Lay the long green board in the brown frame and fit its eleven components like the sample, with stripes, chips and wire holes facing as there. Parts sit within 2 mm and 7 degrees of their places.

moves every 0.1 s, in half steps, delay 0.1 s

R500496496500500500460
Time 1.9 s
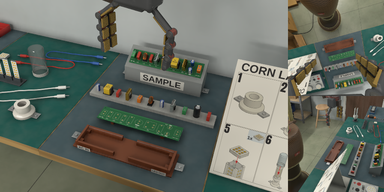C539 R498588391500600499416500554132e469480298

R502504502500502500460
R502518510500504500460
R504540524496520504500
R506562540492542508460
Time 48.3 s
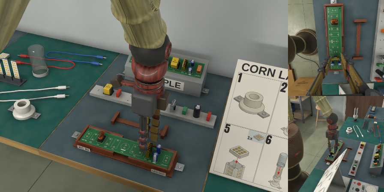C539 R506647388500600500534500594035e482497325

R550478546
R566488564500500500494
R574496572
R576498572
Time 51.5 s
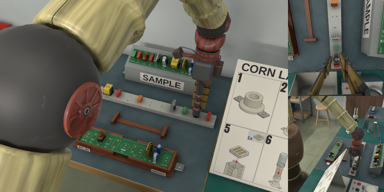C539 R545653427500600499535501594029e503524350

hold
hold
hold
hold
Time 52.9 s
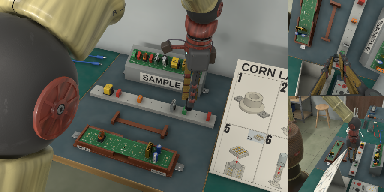C539 R534640420501600500481500598020e495511342

R448498464498394500500
R448498466500394500500
R446496464500396500500
R446496462498396500500
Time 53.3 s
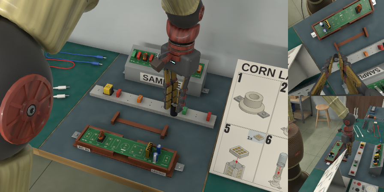C539 R522640413501600500417500556020e489505337

R446494464498394500500
R446496464498394502500
R446498464498394502500
R448498464498394500500
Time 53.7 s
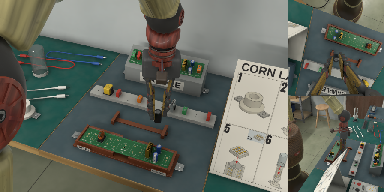C539 R509640405500600499405500470020e483501332

R448496464500394500500
R446496462500396500500
R440504460498402500500
R440514458498416500500
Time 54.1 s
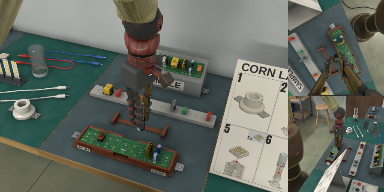C539 R498641398501600499444500417020e477497327

R454524468498448502500
R472530480500480502500
R488530490
R498522496
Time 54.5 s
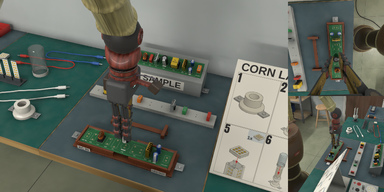C539 R491647393500600499465499406020e474498328

R500510498
R500500496
hold
hold
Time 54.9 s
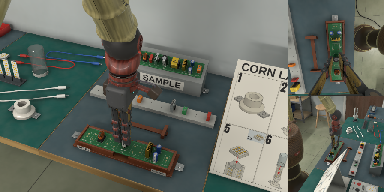C539 R491649393500600499465499406020e475499329

hold
hold
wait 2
R500500496
R500502496
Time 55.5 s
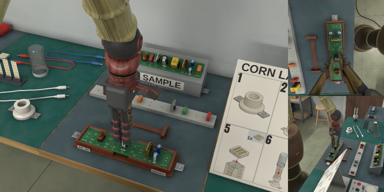C539 R491649393500600499465499406020e475499329

R500502496
R502502498
R502504498
R500504498
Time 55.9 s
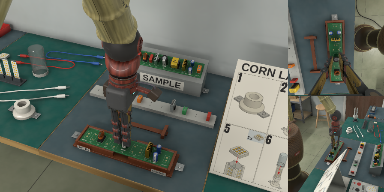C539 R491650393500600499465499406020e475499330

R500504496
R500502496
hold
hold
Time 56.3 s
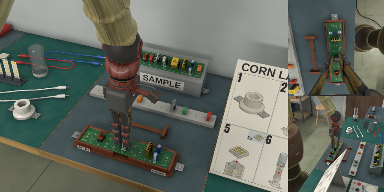C539 R491651393500600499465499406020e475500330

R500500498500498500510
R500498498500498500506
R500498498500500500500
hold
hold
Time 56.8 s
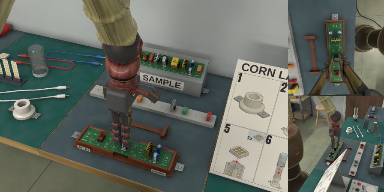C539 R491651393500600499465499406023e475500330

hold
R502496496
hold
hold
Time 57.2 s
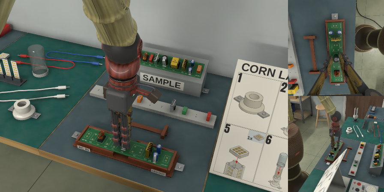C539 R491651393500600499465499406026e475500330

hold
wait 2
R500484498
R500470498
R506460508
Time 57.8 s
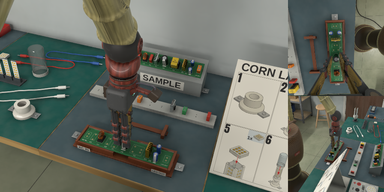C539 R491649393500600499465499406026e475499329

R512462520
R526470550
R540484576500500500506
R546494590
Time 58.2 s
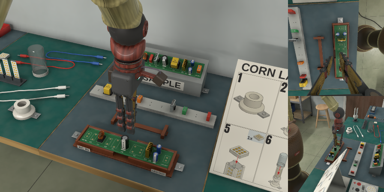C539 R496643404500600499465499406026e477500332

R546498592
R546496588
R550494586
R558494580
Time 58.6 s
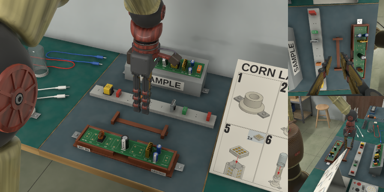C539 R507643424500600498465498406032e482510345

R568496570
R584498548
R598496522
R600496490
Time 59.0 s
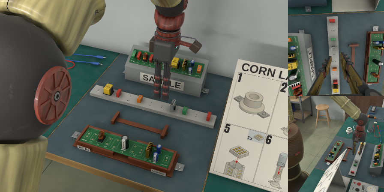C539 R524643436500600498465498406032e492519352

R598496468
R594498456
R588500454
R570510462
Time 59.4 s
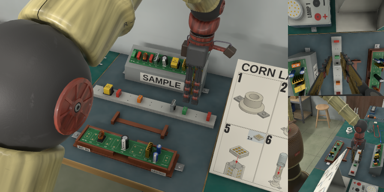C539 R545643428500600499465499406032e502521348

R552520472
R526524484
R508518492
R500506498
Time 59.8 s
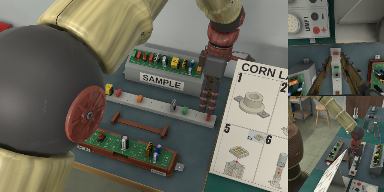C539 R552648425500600499465499406032e506523348

hold
hold
hold
R500498496
hold
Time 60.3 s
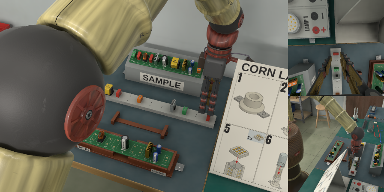C539 R552648425500600499465499406032e506523348

hold
hold
R500504498
R500514498
R500524496
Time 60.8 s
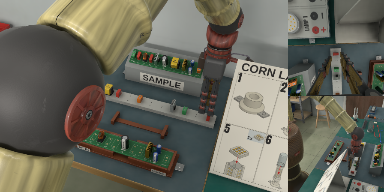C539 R552650425500600499465499406032e506524349

R500526496
R500520498
R502510498
hold
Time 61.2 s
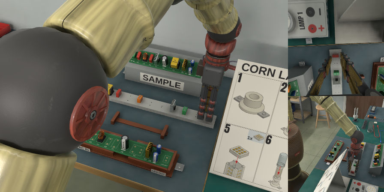C539 R552655425500600499465499406032e507527350

R500498496
R500496498500500500487
hold
hold
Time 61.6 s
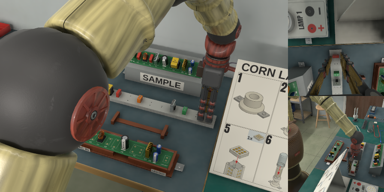C539 R552656425500600499465499406032e507527350

hold
R500496496
hold
hold
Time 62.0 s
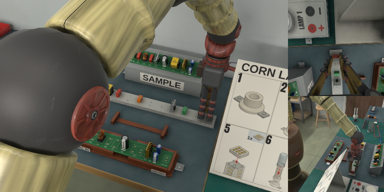C539 R552656425500600499465499406023e507527350

hold
R500486498
R500472498
R494448500
R484434504
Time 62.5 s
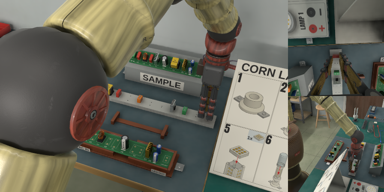C539 R552652425500600499465499406023e506524349

R454442518
R422464532
R402484540
R396492540
